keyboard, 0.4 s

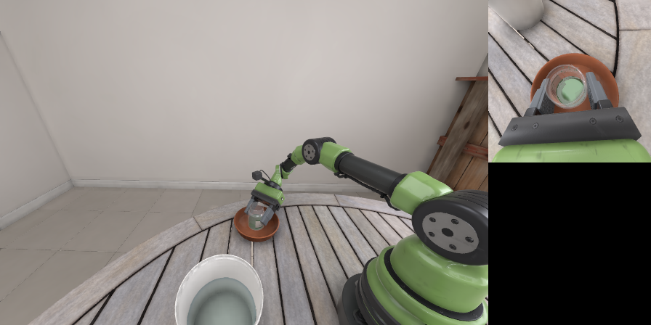R 40 395 442, -53 57 -62, -76 0 65, 53. Camera 1180, 0 42 91, 100 0 0

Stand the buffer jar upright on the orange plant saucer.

> r1 z29
